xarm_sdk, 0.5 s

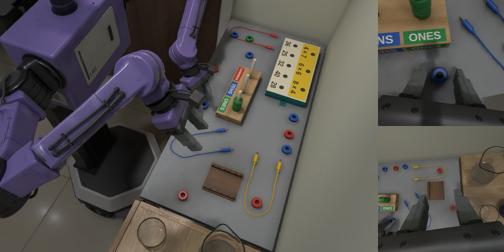R 518 -202 355, 56 7 -83, 12 -99 0, 48. L 428 123 37, 48 -16 -86, -32 -95 0, 48. Camera 630 -547 974, -19 49 -85, 93 38 1
right.set_servo_cartesian([517.7, -202.3, 355.3, -180.0, -34.1, 6.8])
right.set_gripper_position(430)
left.set_servo_cartesian([428.3, 123.3, 36.8, 179.9, -30.3, -18.7])
left.set_gripper_position(436)

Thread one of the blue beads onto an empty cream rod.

right.set_servo_cartesian([517.8, -202.3, 355.0, -180.0, -34.1, 6.8])
left.set_servo_cartesian([431.4, 122.5, 20.5, 179.8, -30.4, -18.6])
